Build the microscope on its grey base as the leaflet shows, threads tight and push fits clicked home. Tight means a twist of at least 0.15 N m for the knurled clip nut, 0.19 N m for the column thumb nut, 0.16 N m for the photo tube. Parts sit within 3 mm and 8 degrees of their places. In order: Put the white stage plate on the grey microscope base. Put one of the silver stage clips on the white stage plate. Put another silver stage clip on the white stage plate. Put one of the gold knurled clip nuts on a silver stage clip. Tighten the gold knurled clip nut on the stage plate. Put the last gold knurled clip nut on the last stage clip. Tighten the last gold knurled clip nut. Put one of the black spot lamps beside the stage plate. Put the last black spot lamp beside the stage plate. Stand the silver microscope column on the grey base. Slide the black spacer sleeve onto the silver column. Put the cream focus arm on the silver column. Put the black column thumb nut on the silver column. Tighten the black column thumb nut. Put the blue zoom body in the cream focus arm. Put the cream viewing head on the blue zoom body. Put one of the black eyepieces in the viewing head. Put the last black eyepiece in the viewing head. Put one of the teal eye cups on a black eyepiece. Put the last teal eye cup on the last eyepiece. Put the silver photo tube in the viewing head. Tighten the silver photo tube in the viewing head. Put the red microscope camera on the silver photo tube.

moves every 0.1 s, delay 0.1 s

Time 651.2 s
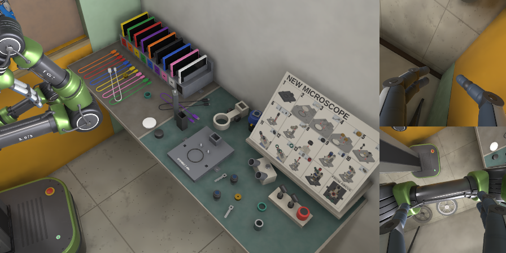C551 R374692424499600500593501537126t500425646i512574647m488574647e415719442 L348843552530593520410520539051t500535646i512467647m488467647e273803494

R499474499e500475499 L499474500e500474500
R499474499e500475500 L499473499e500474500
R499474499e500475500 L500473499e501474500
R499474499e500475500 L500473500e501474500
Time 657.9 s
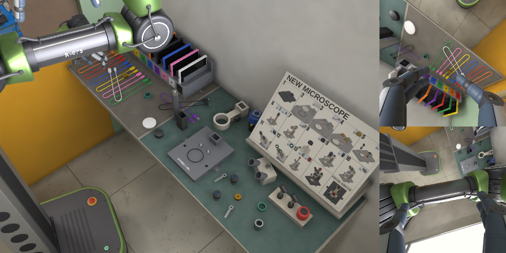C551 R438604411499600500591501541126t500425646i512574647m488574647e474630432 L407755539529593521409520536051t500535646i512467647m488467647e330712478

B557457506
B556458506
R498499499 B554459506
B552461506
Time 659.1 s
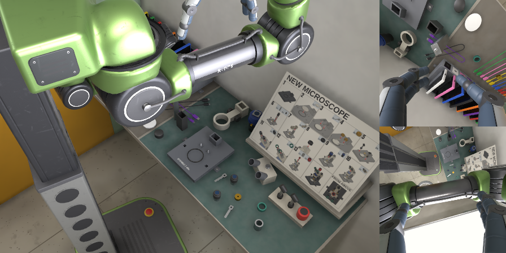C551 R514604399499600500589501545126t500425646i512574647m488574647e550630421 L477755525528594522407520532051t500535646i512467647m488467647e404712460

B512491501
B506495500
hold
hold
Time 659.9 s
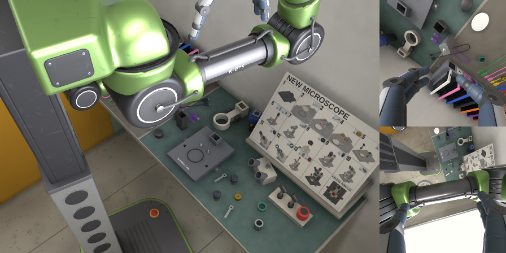C551 R518604398500600500589501545126t500425646i512574647m488574647e557630420 L481755524528593522407520531051t500535646i512467647m488467647e411712459

hold
hold
hold
hold
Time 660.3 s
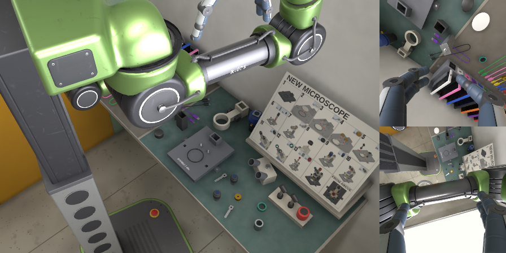C551 R519604398499600500589501545126t500425646i512574647m488574647e558630420 L482755524528594522407520531051t500535646i512467647m488467647e412712459

hold
hold
L493504496500499502500
L484510492500498503500
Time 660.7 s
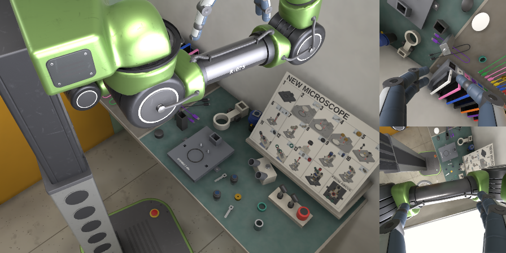C551 R519604398499600500589501545126t500425646i512574647m488574647e558630420 L481755524528594522407520531051t500535646i512467647m488467647e412712459

L470520485500497506500
L460528480499495509500
L454538476498494512500
L455546475497492513500
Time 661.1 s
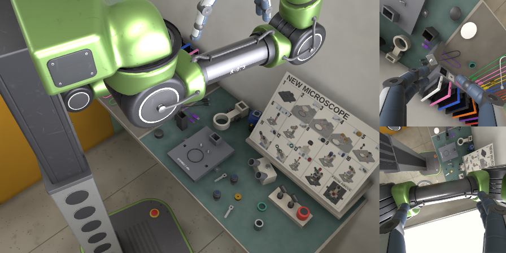C551 R519604398499600500589501545126t500425646i512574647m488574647e558630420 L471762519519596522405513527051t500535646i512467647m488467647e406711455

L462556478494492512500
L470562482491491510500
L477567486488491507500
L482566489487491505500
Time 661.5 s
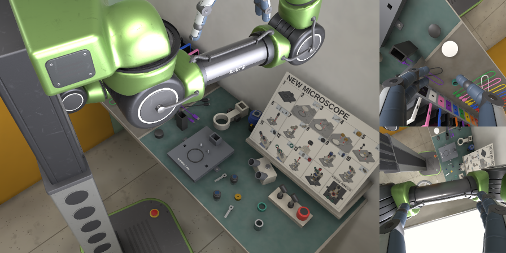C551 R519604398499600500589501545126t500425646i512574647m488574647e558630420 L459782512504599516401501517051t500535646i512467647m488467647e402709453

L487557492488492503500
L491545495490494501500
L495530497493496500500
L497518498496497500500
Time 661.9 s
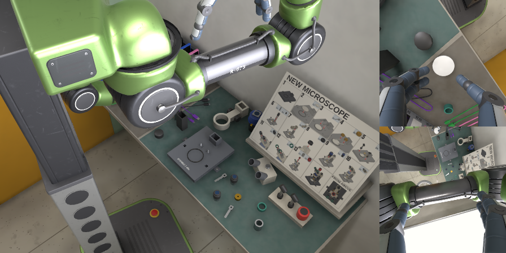C551 R519604398499600500589501545126t500425646i512574647m488574647e558630420 L454802509500600502400500508051t500535646i512467647m488467647e411712456

L498509499
hold
hold
hold
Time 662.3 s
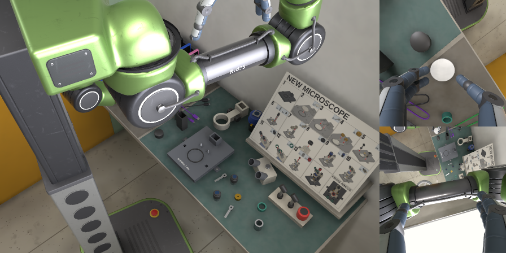C551 R519604398499600500589501545126t500425646i512574647m488574647e558630420 L454804509500600500400500506051t500535646i512467647m488467647e412712456

L500499499
hold
L500503499
L499508500
L499513501
L499515501
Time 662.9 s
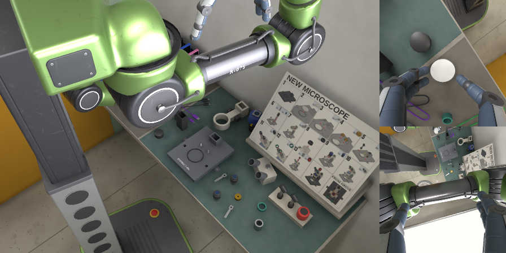C551 R519604398499600500589501545126t500425646i512574647m488574647e558630420 L454805509500600500400500506051t500535646i512467647m488467647e413712457

L499514500
L500511500
L500506500500501500500
hold
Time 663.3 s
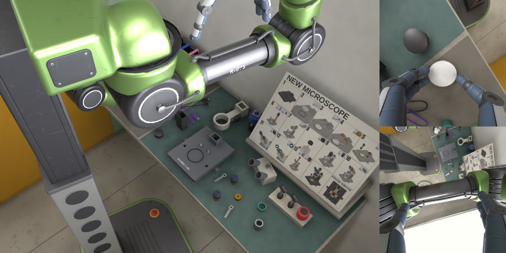C551 R519604398499600500589501545126t500425646i512574647m488574647e558630420 L454811509500600500400500506051t500535646i512467647m488467647e415713458

hold
L499500499
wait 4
L499499499
hold
hold
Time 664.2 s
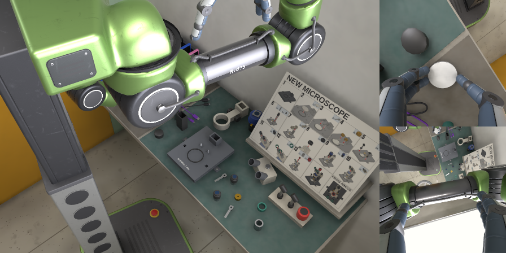C551 R519604398499600500589501545126t500425646i512574647m488574647e558630420 L454811509500600500400500507051t500535646i512467647m488467647e415713458

hold
Lt500495500i500505500m500505500
hold
Lt500495500i500505500m500505500
Lt500494500i500506500m500506500
Lt500495499i500504499m500504499
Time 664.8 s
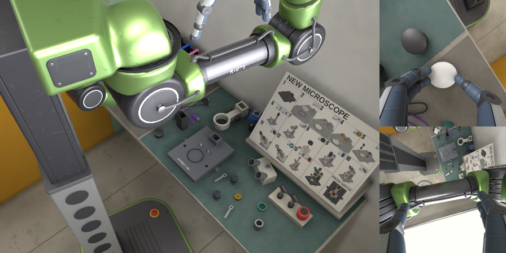C551 R519604398499600500589501545126t500425646i512574647m488574647e558630420 L454811509500600500400500507043t500530646i512471647m488470647e415713458

Lt500487496i500510497m500510497
Lt500479492i500516495m500516495
Lt500477492i500518495m500518495
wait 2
L499499499
L499496500
L500490500500502500500
L502482499500505499500
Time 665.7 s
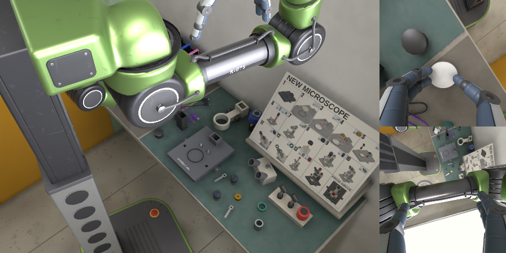C551 R519604398499600500589501545126t500425646i512574647m488574647e558630420 L454811509500600500400500507039t500528645i512472647m488472647e415713458

L511471491501516498500
L522463480502527497500
L536465466502534497500
L547472455502535497500
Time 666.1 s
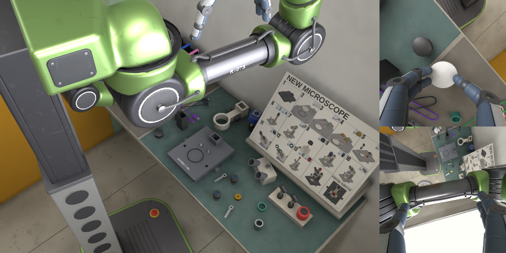C551 R519604398499600500589501545126t500425646i512574647m488574647e558630420 L457802507502600501403501523039t500528645i512472647m488472647e409711456

L554481448501534498500
L556488444500533499500
L558494443499532500500
L558499443499531501500
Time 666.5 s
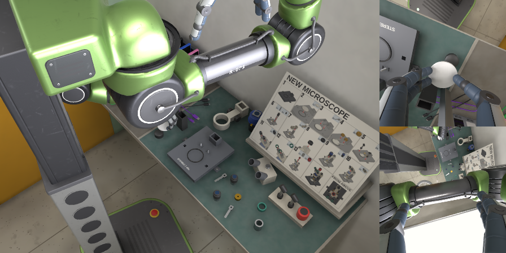C551 R519604398500600500589501545126t500425646i512574647m488574647e558630420 L475794491504600502420502560039t500528645i512472647m488472647e405711466

L557505443499531502500
L554511445500530502500
L545517454500527502500
L534520466500523501500
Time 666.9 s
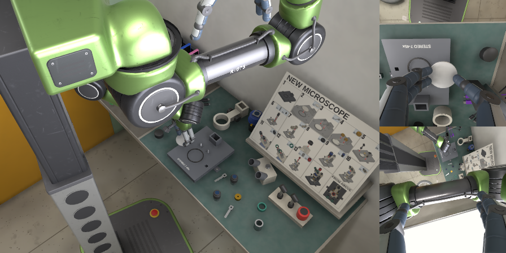C551 R519604398499600500589501545126t500425646i512574647m488574647e558630420 L494796472502600501447500585039t500528645i512472647m488472647e421714471

L521518479500516501500
L511513489499511500500
L505507495
hold
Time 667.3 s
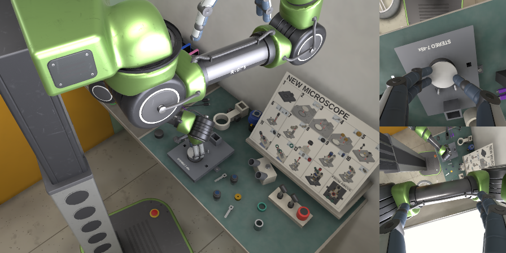C551 R519604398499600500589501545126t500425646i512574647m488574647e558630420 L504802463501600501467499594039t500528645i512472647m488472647e432714468

hold
hold
hold
hold
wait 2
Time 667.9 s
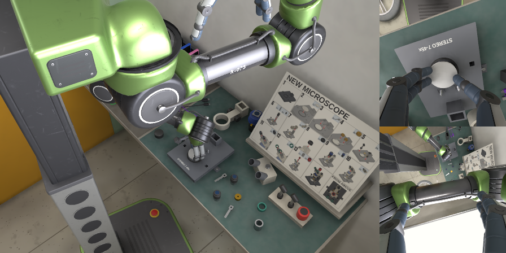C551 R519604398499600500589501545126t500425646i512574647m488574647e558630420 L504803462501600500468500595039t500528645i512472647m488472647e432714468

L498500500
L498503501
L498505501500500501500
L499505501
L500505500
L500505500
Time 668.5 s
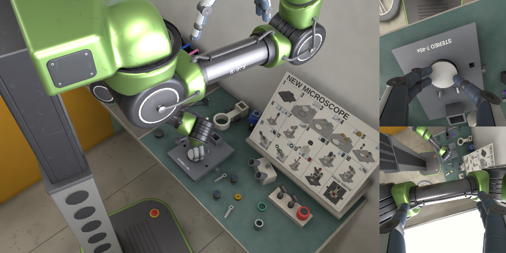C551 R519604398499600500589501545126t500425646i512574647m488574647e558630420 L504804463500600500468500595039t500528645i512472647m488472647e433714468

L499505500
L499504500
hold
hold
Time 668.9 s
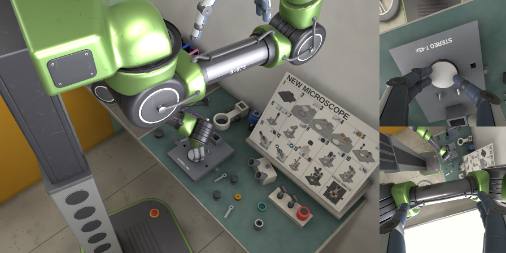C551 R519604398499600500589501545126t500425646i512574647m488574647e558630420 L504805463500600500468500595039t500528645i512472647m488472647e434714468

hold
L499503500
L499504500
L499506500
L498507500
